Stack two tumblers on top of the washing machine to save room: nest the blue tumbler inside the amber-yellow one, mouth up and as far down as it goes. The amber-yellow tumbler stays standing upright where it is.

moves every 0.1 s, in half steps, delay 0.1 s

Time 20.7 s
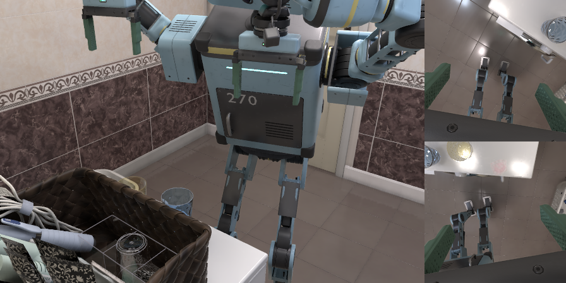C526 R442557487500600501406500534110e419519558 L528570442500600500406500533110e602531450

hold
L492504502498502501500
L480510504493506504500
L465524508489510509500
L452538513484514511500
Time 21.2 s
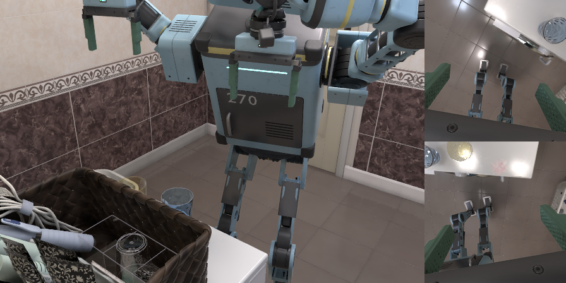C526 R442557487500600501406500534110e419519558 L525571442498600496407500536110e601531450

L445552517480518513500
L443560520477520517500
L443568520476522518500e483512494
L445574521476524518500
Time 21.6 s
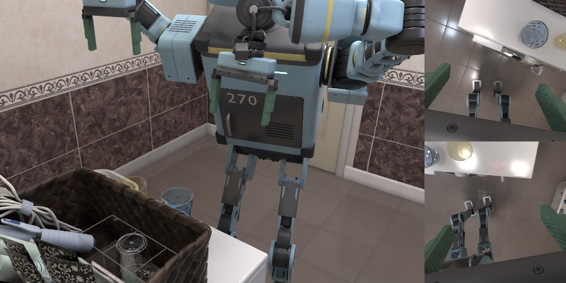C526 R442557487500600501406500534110e419519558 L513584446485597482413496549110e597534449

L449576519476522518500
L450578517474522519500
L450578509474522519500
L452578504476522518500
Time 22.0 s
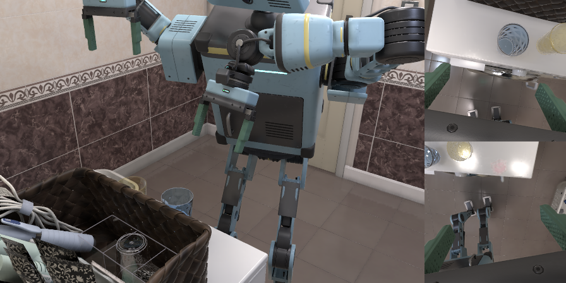C526 R442557487500600501406500534110e419519558 L499603450466587466425497566110e590541446

L455572498477522517500e471536489
L458564491479520516500
L468550488484514511500
L479536487
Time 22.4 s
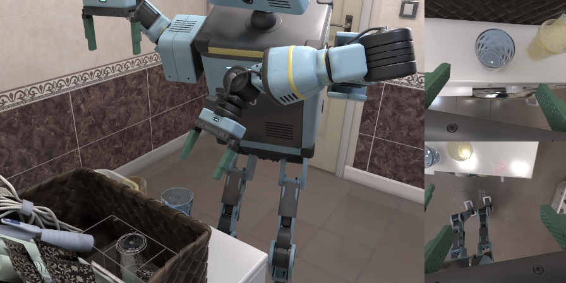C526 R442557487500600501406500534110e419519558 L491616449452578460435499576110e585548444

L487520489
hold
hold
hold
hold
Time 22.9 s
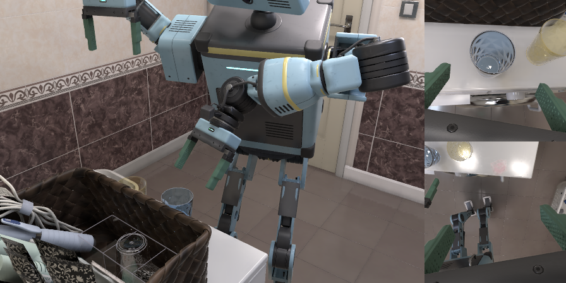C526 R442557487500600501406500534110e419519558 L489620448451577459435500576110e583552443

L494506485500500500485
L484514472
L473526464
L462532461e472520499
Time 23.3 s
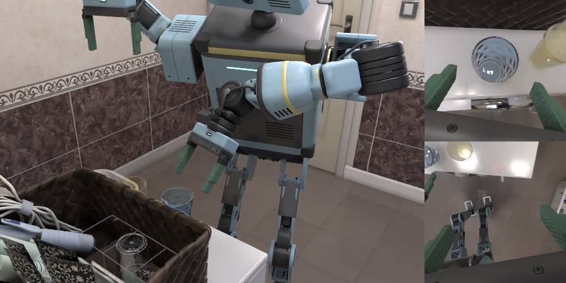C526 R442557487500600501406500534110e419519558 L486622443451577459435500576095e582554442

L463530466
L472526474498500501484
L481522483
L487518489
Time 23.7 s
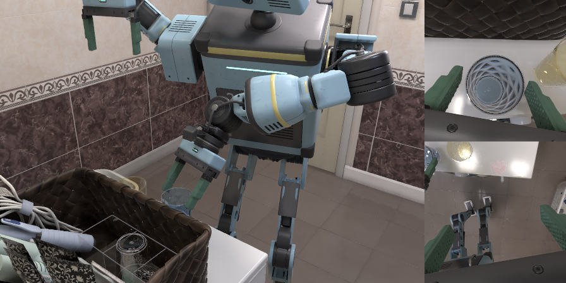C526 R442557487500600501406500534110e419519558 L479628437451577458435500576079e577559442

hold
L499502498
hold
hold
L500500500500500500497
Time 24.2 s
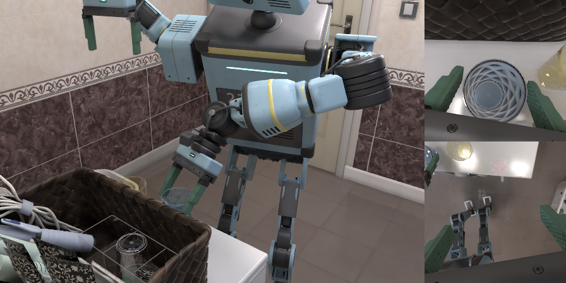C526 R442557487500600501406500534110e419519558 L478630436451576458435500576079e575561442

hold
hold
L500500500500500500497
hold
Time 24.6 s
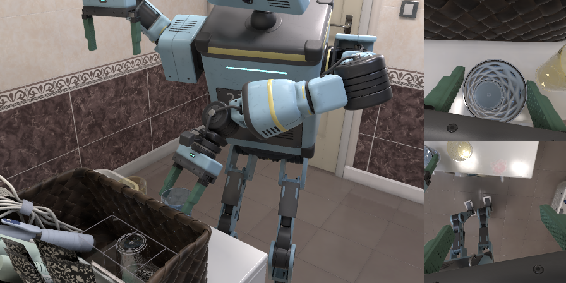C526 R442557487500600501406500534110e419519558 L478630436451576458436500576073e575561442

L500500500500500500497
hold
L500500500500500500497
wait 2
L500492500
L500476500
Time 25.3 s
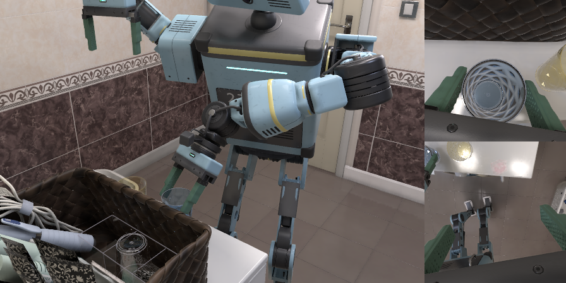C526 R442557487500600501406500534110e419519558 L478630436451576458436500576071e575561442

L500454500
Re500500500 L498434501500504500500e513456507
L497414502500506500500e515448510
L493400504500508500500e514446513
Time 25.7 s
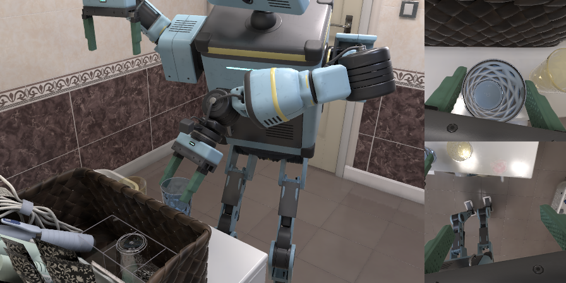C526 R442557487500600501406500534110e419519558 L478621436450576459436500577071e577555443

L478400510500510500500e501448518
L458406519500510500500e480456522
L434436530500510500500e452478525
L412474540500512500500e426498527
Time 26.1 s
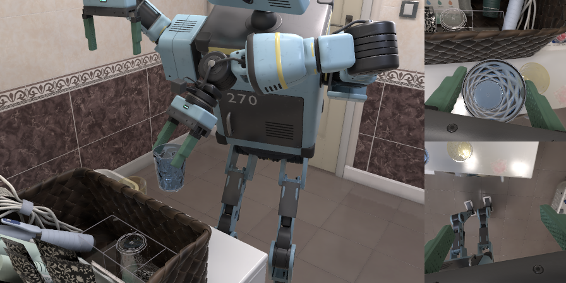C526 R442557487500600501406500534110e419519558 L473599438448577463442500581071e577544447

L411510541500510500500e419516527
L423528534501508502500e429524524
L442536528501506502500
L463532516
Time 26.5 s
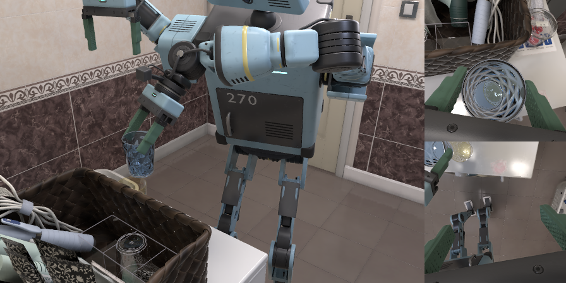C526 R442557487500600501406500534110e419518558 L455599446445577467448500586071e560546453

L482522508
L494510501
hold
hold
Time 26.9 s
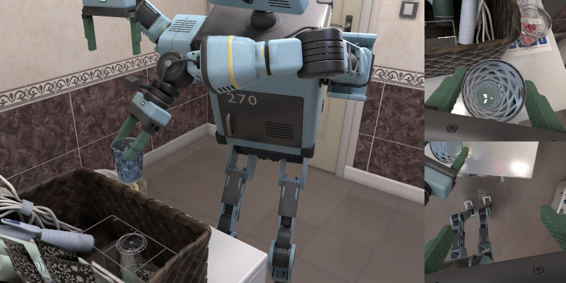C526 R442557487500600501406500534110e419518558 L449604449444577468449500586071e555550454

hold
L501510502
L501522502
L500526500
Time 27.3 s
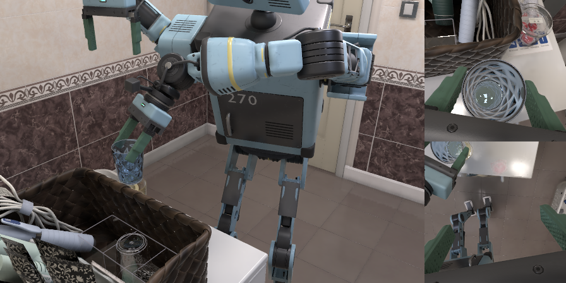C526 R442557487500600501406500534110e419518558 L450605449444577468449499586071e555550454

L500526500
L500532500
L500538500
L502538499
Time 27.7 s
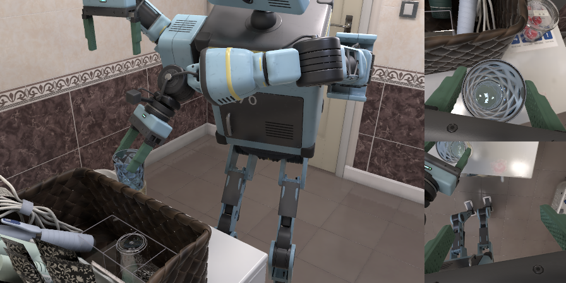C526 R442557487500600501406500534110e419518558 L450612449444577468449499586071e554554454

L502534499e496512500
L500526500
L500518500
L500516500
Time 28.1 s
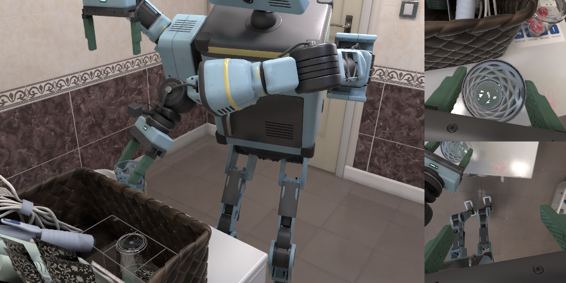C526 R442557487500600501406500534110e419518558 L450619449444577468449500586071e553557453

L500512500
L500508500
hold
hold
hold
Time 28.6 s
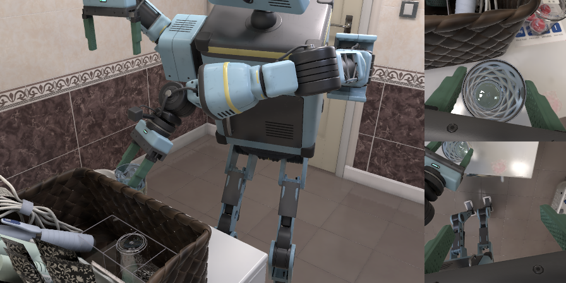C526 R442557487500600501406500534110e419518558 L450621449444576467449500586071e553559453

L500504500500502500529
hold
hold
L500500500
hold
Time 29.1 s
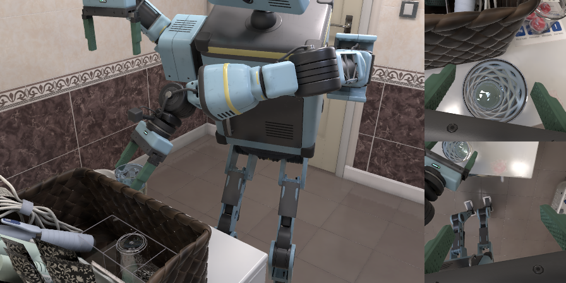C526 R442557487500600501406500534110e419518558 L450621449444576468450500587100e553559453

hold
L504494503
L513482507
L520462512
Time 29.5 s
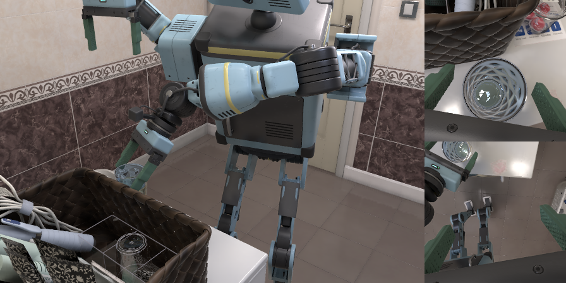C526 R442557487500600501406500534110e419518558 L450620449444576468450500587100e553558453

L528442517e524456498
L530430517e528448501
L529426516e529450502
L523434512
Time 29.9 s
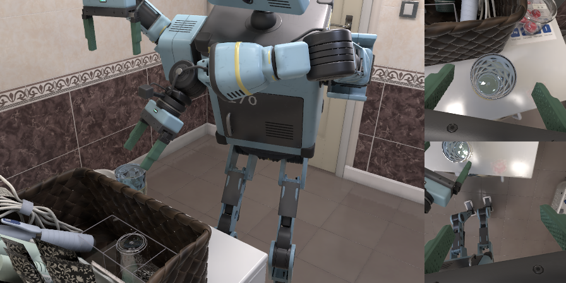C526 R442557487501600501406500534110e419519558 L456607453444576468450500587100e559550452

L515450510
L509472504
L503490501
hold
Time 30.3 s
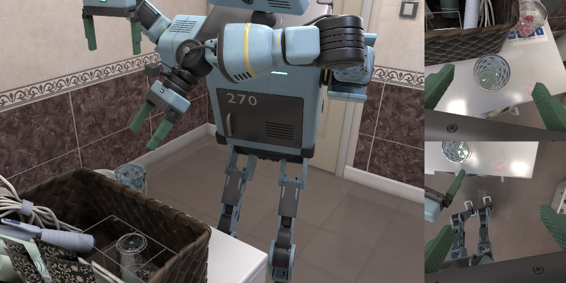C526 R442557487500600501406500534110e419519558 L460598454444576468450500587100e563544452

hold
hold
hold
hold
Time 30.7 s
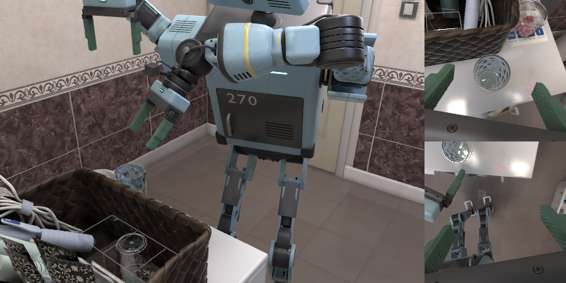C526 R442557487500600501406500534110e419519558 L459598454444576468450500587100e563543452

hold
hold
hold
hold
